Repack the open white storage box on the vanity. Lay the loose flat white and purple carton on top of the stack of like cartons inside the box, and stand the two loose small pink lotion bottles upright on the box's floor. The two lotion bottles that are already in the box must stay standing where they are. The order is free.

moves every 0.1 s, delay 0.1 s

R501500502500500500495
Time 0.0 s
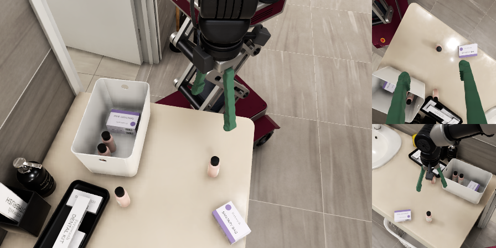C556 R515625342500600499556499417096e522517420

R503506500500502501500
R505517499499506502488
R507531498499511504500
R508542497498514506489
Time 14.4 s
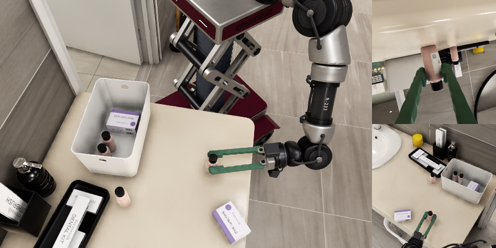C556 R518685340402520498502500400028e583608400

hold
hold
hold
hold
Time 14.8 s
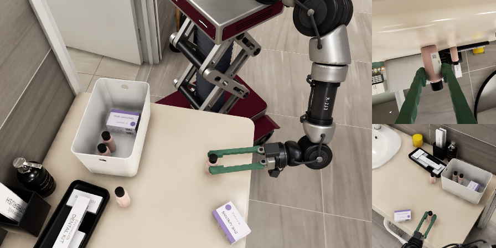C556 R518685340402520498502500400028e584608400

hold
R501499500500500501526
hold
R500499501500500500500
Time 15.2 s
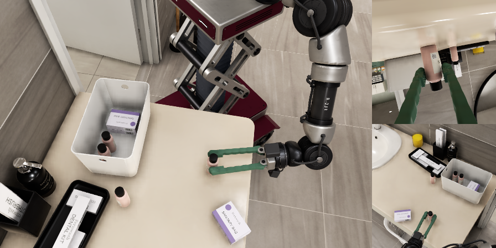C556 R518685340402520498502500400051e584608400

hold
R501499501500500499500
R501498501500500496500
R501496501500500491500
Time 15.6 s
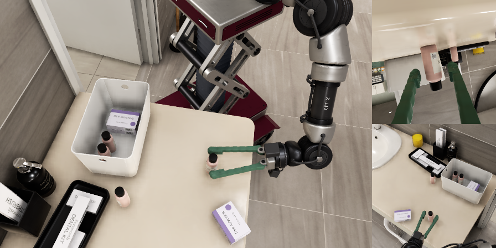C556 R518684340403524498503500400054e584606400

R501494501500500487500
R502493501500500484500
R502493501501500483500
R502493501501500483500
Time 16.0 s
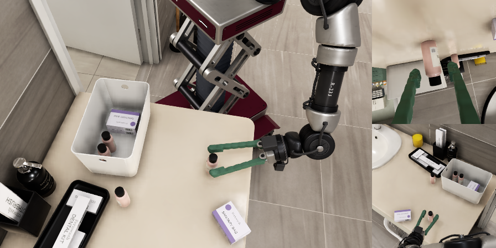C556 R518682340410543497503500400054e582587399

R503493501501501482500
R502492500500501482500
R502492501500500482500
R502493501501500482500
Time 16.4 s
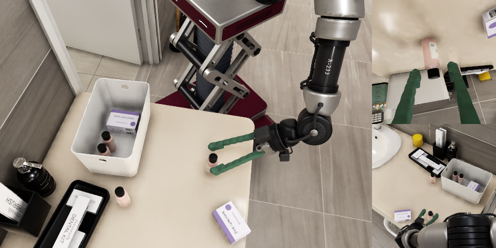C556 R519679340424565497503500400054e574569398

R503493501501500482500
R503494501501499482500
R503493501501499483500
R503493500501499483500
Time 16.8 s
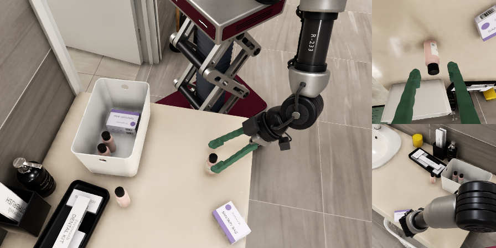C556 R520676340443582497504500400054e561554398

R503493500501499482500
R502493500501499482500
R502492501501499483500
R503493501501499484500
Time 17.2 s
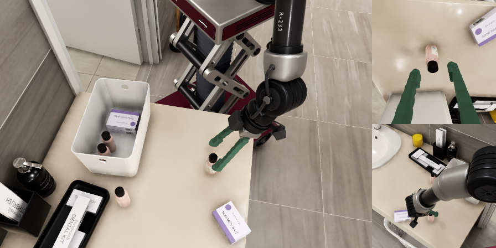C556 R520673339466594498506500400054e543544399

R503495501501500487500
R502496500501500490500
R502497501
hold
